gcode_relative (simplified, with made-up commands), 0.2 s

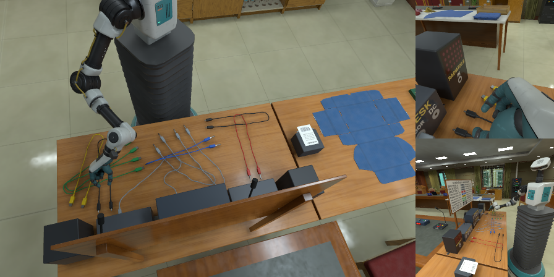R 374 -607 124, 53 -32 -79, -51 -86 1, 15, tips 15 26 124, 15 68 125, 6 43 74, -10 40 66, -21 39 60. Base. Camera 850 -583 1231, -27 37 -89, 70 71 8

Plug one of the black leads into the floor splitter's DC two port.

G91 G1 X-0.5 Y-1.1 Z-0.5 A0.0 B0.0 C0.0 S14.4
M100 (base) 5.3 9.0 0.1
